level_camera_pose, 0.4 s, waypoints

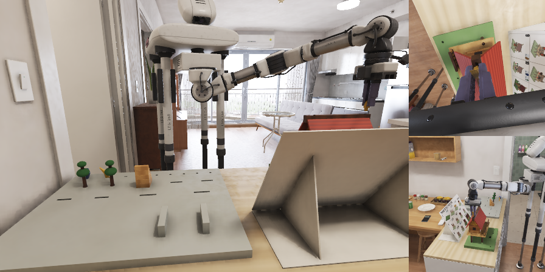R 544 52 679, 0 100 0, 9 0 -100, 8. Base. Camera 344, 0 23 97, 100 1 0
R636513420500600500509500400008 B500500500

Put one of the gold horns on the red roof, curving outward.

R636516420500600500509500400000
